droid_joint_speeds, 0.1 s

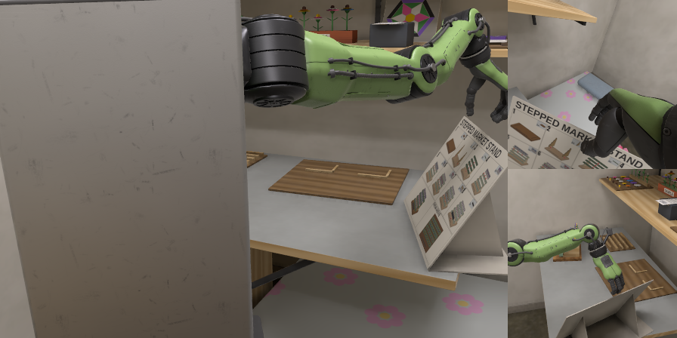R joints 67 53 36 -86 63, 496 -729 316, 25 8 -97, -25 -96 -14, 40, tips 15 20 125, 21 74 125, 4 74 125, -12 74 122. Torso joints 732. Base. Camera -620 -85 559, 95 -8 -30, -9 -100 -3

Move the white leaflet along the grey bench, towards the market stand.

[0.01, 0.00, 0.01, -0.02, -0.01, 0.59, 0.000, 0.000, 0.000, 0.000, 0.000, 0.000, 0.000, 0.000, 0.000, 0.000, 0.000, 0.000, -0.076, 0.000, 0.000, 0.00]
